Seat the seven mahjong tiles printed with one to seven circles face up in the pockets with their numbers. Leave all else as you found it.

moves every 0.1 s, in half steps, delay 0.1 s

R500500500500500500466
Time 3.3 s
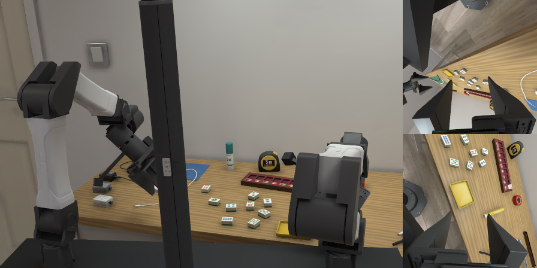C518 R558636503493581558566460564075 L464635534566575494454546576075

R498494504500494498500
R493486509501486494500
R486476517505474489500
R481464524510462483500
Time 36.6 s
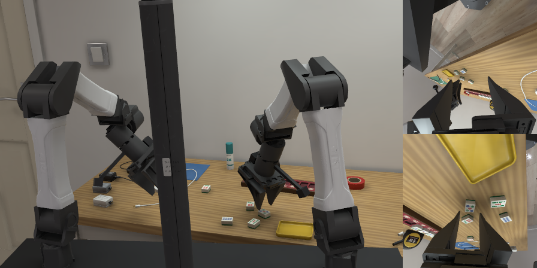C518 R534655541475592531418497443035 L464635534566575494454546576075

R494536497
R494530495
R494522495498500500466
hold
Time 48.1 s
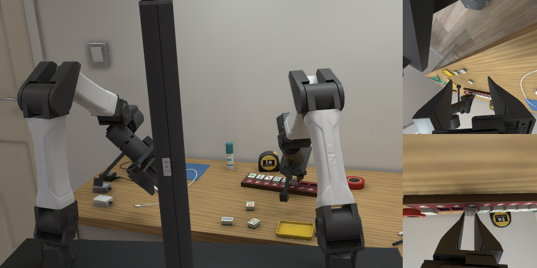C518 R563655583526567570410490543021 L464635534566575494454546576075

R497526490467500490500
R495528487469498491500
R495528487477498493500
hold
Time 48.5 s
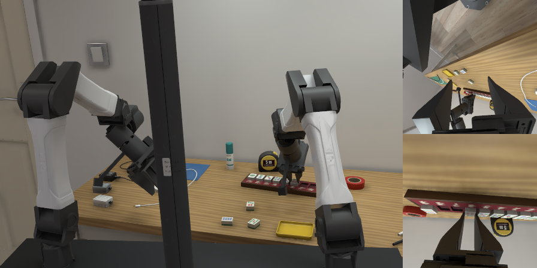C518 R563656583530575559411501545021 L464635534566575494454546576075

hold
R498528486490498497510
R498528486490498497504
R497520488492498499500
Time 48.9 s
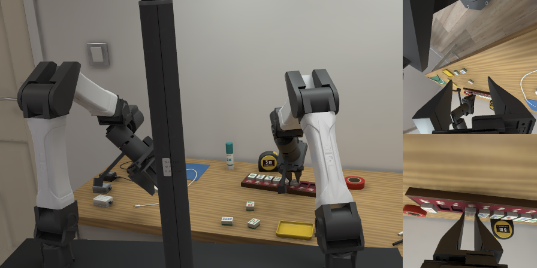C518 R563656583531575558411503545031 L464635534566575494454546576075

R496484498498498500500
R494448499502498502500
R477434469500496504500
R452434438495492506516
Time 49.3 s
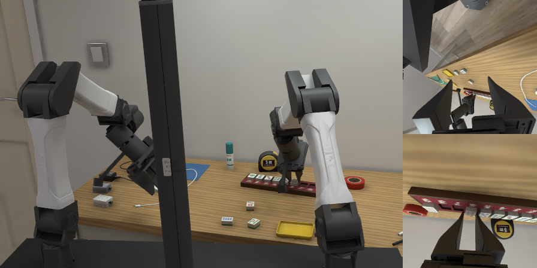C518 R563653582530576557410502545025 L464635534566575494454546576075

R428444420491486507500
R408458419485480510500
R398478418481478510500
R397494416477478510500
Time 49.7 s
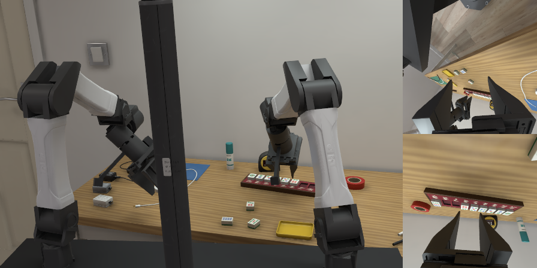C518 R549645569521581554406501535041 L464635534566575494454546576075

R400504419477480510500
R407508427479482510500
R424526443481484508500
R442542459483486504500
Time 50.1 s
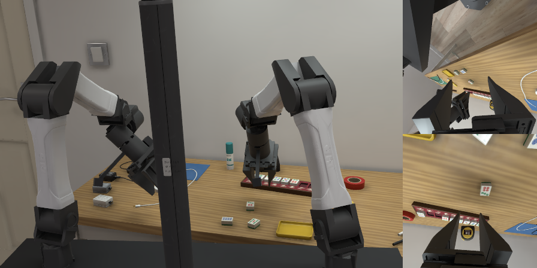C518 R531647555510589544402500522041 L464635534566575494454546576075

R472548479488492503500
R495548487490496501500
R501534492492496499500
hold
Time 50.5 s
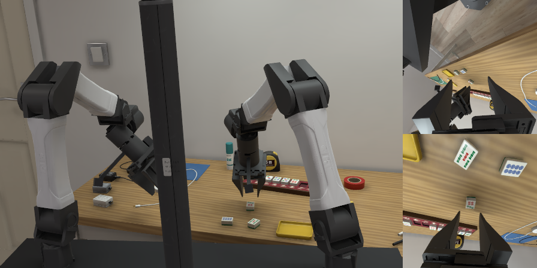C518 R526652553507592540401500517041 L464635534566575494454546576075

R501516494
hold
R500514496
R502520500
R504528504498500500493
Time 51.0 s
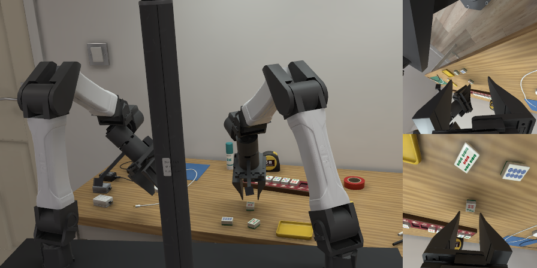C518 R526653553507592539401501516041 L464635534566575494454546576075

R501536506
R504538504
R504534500
R504530496496500500466
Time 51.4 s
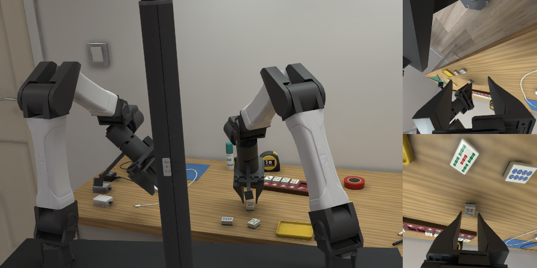C518 R526658554507592539401500517034 L464635534566575494454546576075

hold
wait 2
R504516496
R504496498498500500500
R506470503500502500500
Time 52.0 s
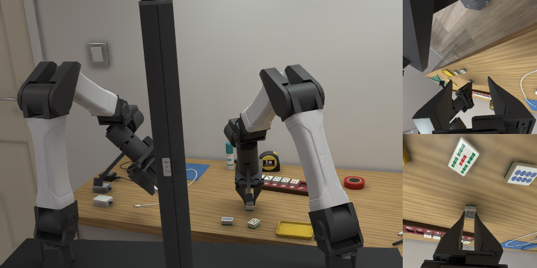C518 R526658554507592540401500517021 L464635534566575494454546576075

R520434516506506503500
R538402540515512508500
R567402568525516511500
R589428582527516511500
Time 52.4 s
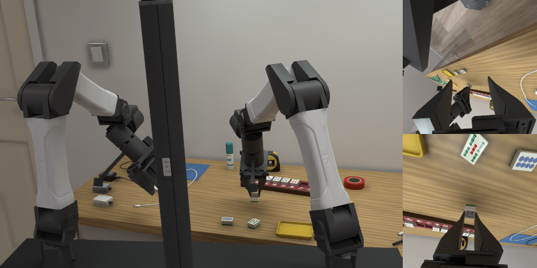C518 R534648559508590543403497523021 L464635534566575494454546576075

R606470580521516508500
R612496575517516506500
R612508575515516506500
R609516572513516506500
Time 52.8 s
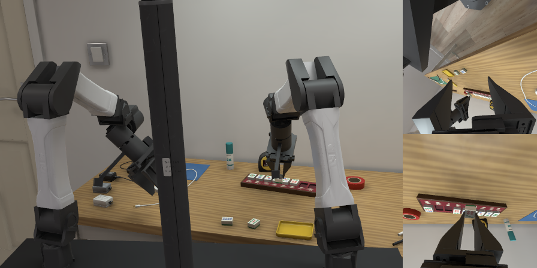C518 R555645572510585552407490534021 L464635534566575494454546576075

R594524563511514505500
R575532551509510505500
R547538531506508505500
R523538515502506502500
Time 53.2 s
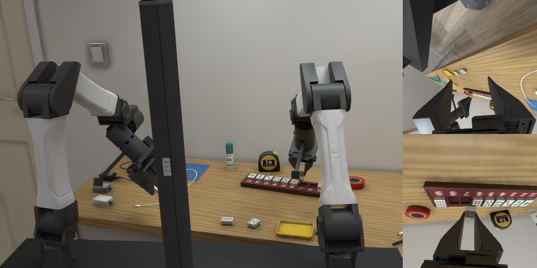C518 R569650581512583555410485541021 L464635534566575494454546576075

R511526507502504502500
hold
hold
hold
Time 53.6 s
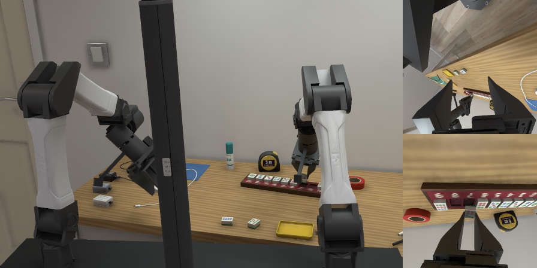C518 R570652582512582556411484542021 L464635534566575494454546576075

R498502496502500502500
R495494493504500502500
R496510483498502504500
R498522480492502503500
R497516492
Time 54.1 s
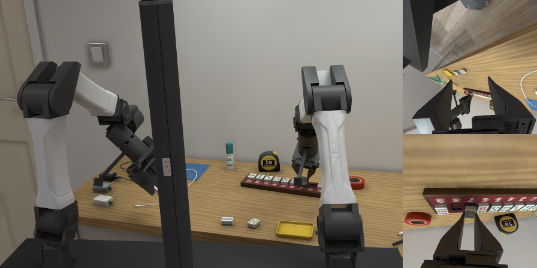C518 R569655579512583554411485543021 L464635534566575494454546576075

R500516496
R499520492
R499522488496500500500
R499520490490500497500
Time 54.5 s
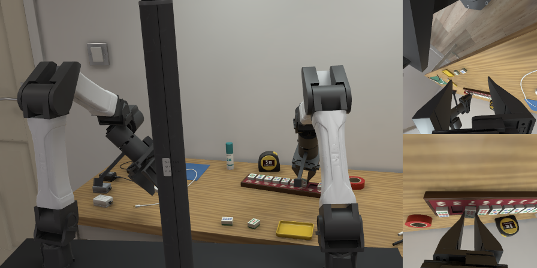C518 R569655579512583555411485542021 L464635534566575494454546576075

R499516490485500494500
R499518492475502491500
R497520492469502489500
R495522491469502489500
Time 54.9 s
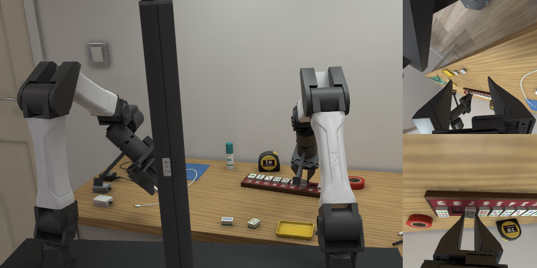C518 R569655579516588545411493544021 L464635534566575494454546576075

R495524491471502491500
R495524489478500496500
hold
hold
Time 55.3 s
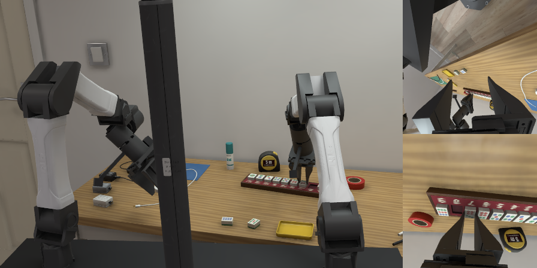C518 R569656580519591537411501545021 L464635534566575494454546576075

R495522489492500499500
R495522489492500499510
R495522489492500499504
R495516491
R496480500500496500500
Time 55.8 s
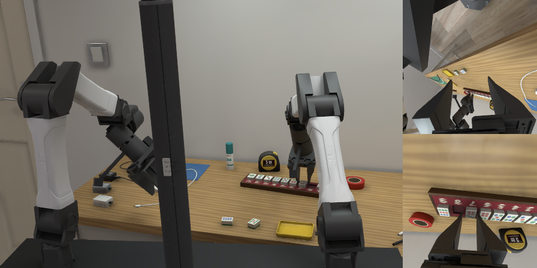C518 R569656579519591536411501545025 L464635534566575494454546576075

R495440506508492501500
R492408495510482501500
R490386479510476501540
R489384451512472499540
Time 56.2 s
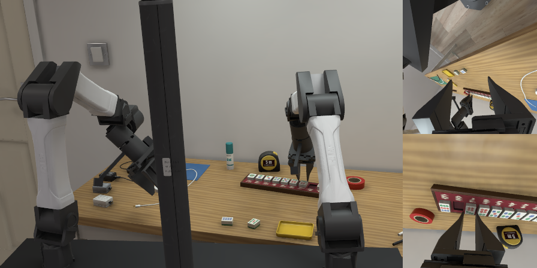C518 R569648579516591539408500539025 L464635534566575494454546576075

R490400422514472498540
R492428405512474499520
R495450403510476499500
R498468411506480499500
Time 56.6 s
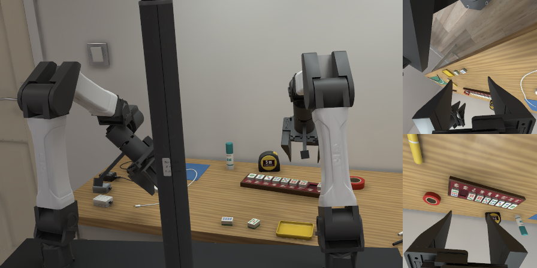C518 R567631564510587549403498522075 L464635534566575494454546576075

R500474426506484499500
R502478448506488501500
R502482466504492500500
hold
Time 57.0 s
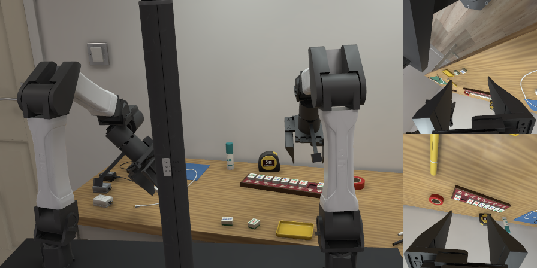C518 R567627552505586551401499513075 L464635534566575494454546576075

hold
R503496494502498500500
hold
hold
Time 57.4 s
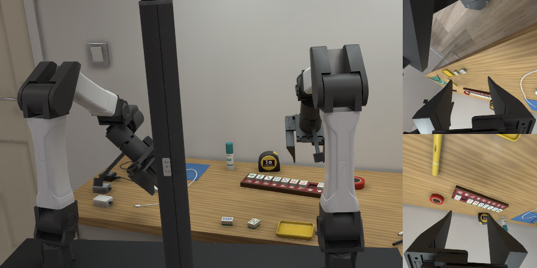C518 R567627551505585552401499512075 L464635534566575494454546576075

hold
hold
hold
hold
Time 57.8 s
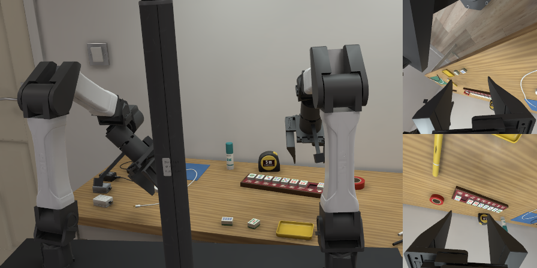C518 R567627550505586552401499512075 L464635534566575494454546576075

hold
hold
hold
hold
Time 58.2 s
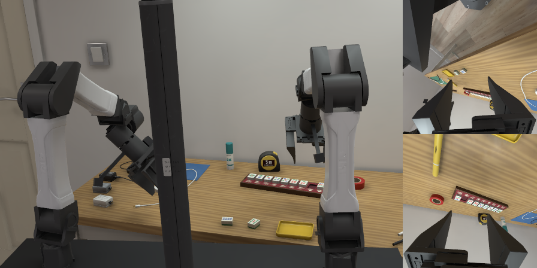C518 R567627550505586552401499512075 L464635534566575494454546576075

done
